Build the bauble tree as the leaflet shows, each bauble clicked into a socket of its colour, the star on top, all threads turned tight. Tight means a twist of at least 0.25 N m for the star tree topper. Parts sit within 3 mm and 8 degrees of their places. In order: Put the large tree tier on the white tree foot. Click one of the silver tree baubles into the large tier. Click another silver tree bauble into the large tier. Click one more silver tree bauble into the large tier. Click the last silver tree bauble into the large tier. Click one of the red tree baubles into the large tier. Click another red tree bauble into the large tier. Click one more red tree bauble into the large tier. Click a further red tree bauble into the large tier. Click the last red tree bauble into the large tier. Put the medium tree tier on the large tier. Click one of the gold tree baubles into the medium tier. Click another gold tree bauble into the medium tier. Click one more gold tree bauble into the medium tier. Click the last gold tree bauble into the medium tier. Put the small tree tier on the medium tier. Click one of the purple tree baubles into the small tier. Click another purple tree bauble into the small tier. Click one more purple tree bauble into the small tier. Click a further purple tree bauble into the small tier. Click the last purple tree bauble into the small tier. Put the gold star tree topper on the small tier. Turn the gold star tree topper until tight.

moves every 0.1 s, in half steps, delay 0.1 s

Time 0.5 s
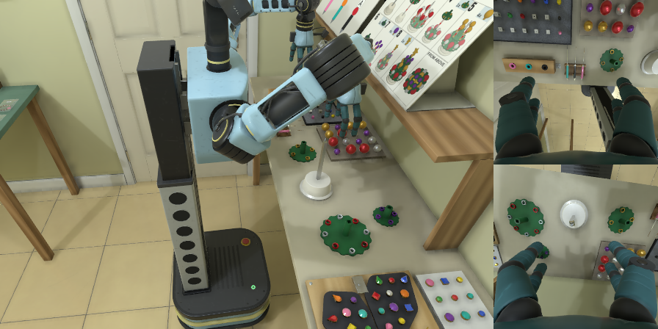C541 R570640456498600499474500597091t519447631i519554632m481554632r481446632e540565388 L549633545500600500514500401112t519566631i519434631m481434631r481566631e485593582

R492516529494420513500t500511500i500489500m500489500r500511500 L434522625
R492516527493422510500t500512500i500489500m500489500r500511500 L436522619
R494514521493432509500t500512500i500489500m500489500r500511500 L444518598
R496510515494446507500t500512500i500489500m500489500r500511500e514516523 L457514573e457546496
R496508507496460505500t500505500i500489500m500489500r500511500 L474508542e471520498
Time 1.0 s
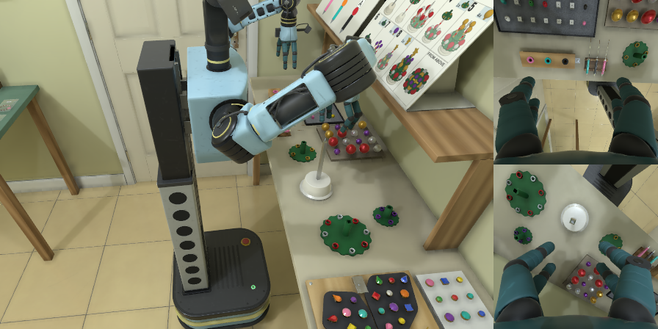C541 R568643462492599492430500572058t519464631i519539631m481539631r481461631e546571395 L537637568501600499514499401112t519566631i519434631m481434631r481566631e471614586

R496504505497474503500t500505500i500495500m500495500r500505500 Le488500499
R498502501498486501500t500503500i500495500m500495500r500505500
Rt500505499i500493499m500493499r500507499
R498500499500498500500t500502500i500498500m500498500r500502500
Rt500507499i500489498m500489498r500511498
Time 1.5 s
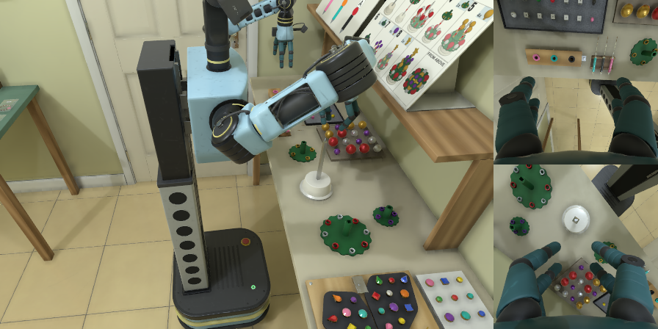C541 R568643463492599489420500560043t519471631i519530631m481530631r481470631e548573398 L535638572500600500514500401112t519566631i519434631m481434631r481566631e467616586

Rt500499500i500499500m500499500r500501500
Rt500499500i500501500m500501500r500499500
hold
hold
Ri500501500m500501500r500499500
hold
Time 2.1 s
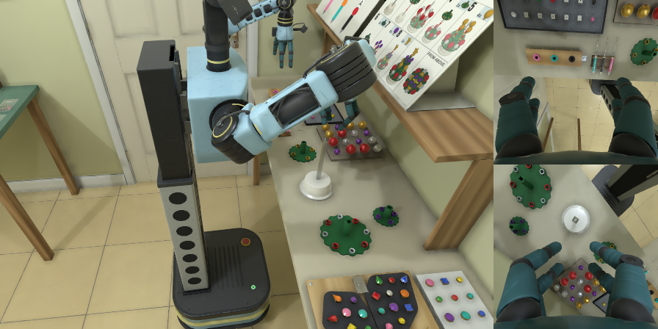C541 R568643463492599489420500560039t519472631i519528631m481528631r481472631e548573398 L535638572500600500514500401112t519566631i519434631m481434631r481566631e467616586

hold
hold
hold
R497498495 L497496497
L495496495
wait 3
R500500477502496499500
R502500455505492497500
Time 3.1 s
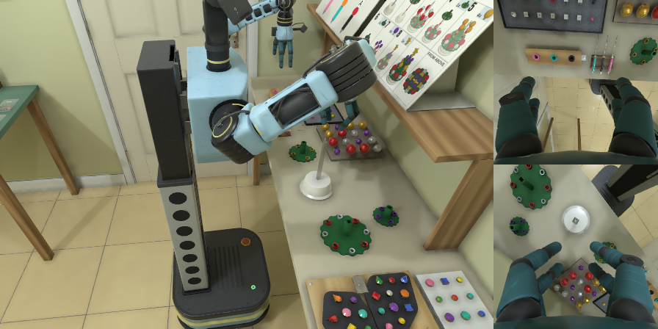C541 R568643463492599489420500560039t519472631i519528631m481528631r481472631e547572398 L535638572500600500514500401112t519566631i519434631m481434631r481566631e467616586

R504500420510488494500
R505504393513484491500
R508518375518482488500
R508536367520482487500
R507556371525482486500
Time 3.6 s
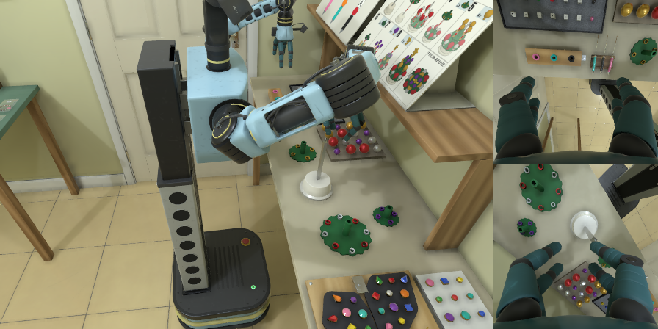C541 R569644450496600494416500554039t519472631i519528631m481528631r481472631e544573380 L535638572500600500514500401112t519566631i519434631m481434631r481566631e467616586

R504574381527484485500e445594346
R501586390529486485500e438628350
R500592396529490485500e426652363
R500594396529492485500e404652382
R502594397529492485500e386638404
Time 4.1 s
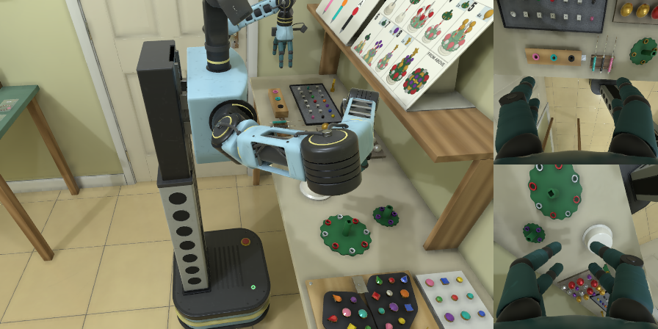C541 R571658425506599515410499543039t519472631i519528631m481528631r481472631e533593349 L535638572500600500514500401112t519566631i519434631m481434631r481566631e467616586

R502590397529492485500
R501586401529492485500
R500576409525494486500
R499564423522496489500
R500546442515498492500
